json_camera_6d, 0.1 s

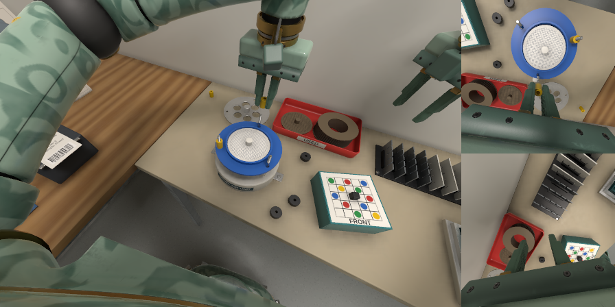R 379 -96 356, -1 56 83, 26 80 -54, 42. L 73 -116 373, 0 56 83, -89 -38 25, 13. Base. Head 17 56. Camera 407, 0 -56 -83
{"right": {"position": [0.379, -0.096, 0.356], "rotation": [0.965, -0.215, 0.152, 0.263, 0.803, -0.535], "gripper": 0.042}, "left": {"position": [0.073, -0.116, 0.373], "rotation": [-0.454, 0.740, -0.497, -0.891, -0.378, 0.251], "gripper": 0.013}, "base": [0.000, 0.000, 0.000], "head": [0.302, 0.972]}

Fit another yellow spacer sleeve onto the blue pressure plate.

{"right": {"position": [0.379, -0.096, 0.356], "rotation": [0.965, -0.215, 0.151, 0.263, 0.803, -0.535], "gripper": 0.042}, "left": {"position": [0.073, -0.111, 0.381], "rotation": [-0.452, 0.741, -0.497, -0.892, -0.376, 0.250], "gripper": 0.006}, "base": [0.000, 0.000, 0.000], "head": [0.301, 0.972]}
